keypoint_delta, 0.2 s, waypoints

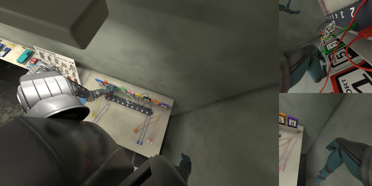R 231 715 -211, -1 100 -1, 80 1 60, 96, tips 15 -12 123, 21 106 124, 4 106 125, -13 107 122. L -222 808 348, 49 9 87, -87 6 48, 0, tips 13 -38 105, 18 -57 109, 7 -44 63, -10 -43 56. Base. Camera 972, 0 95 32, 100 0 0

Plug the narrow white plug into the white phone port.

R500500499499500500499500500 L499503497493507502493507503t508479487i506524482m500500500r500500500 B500500500
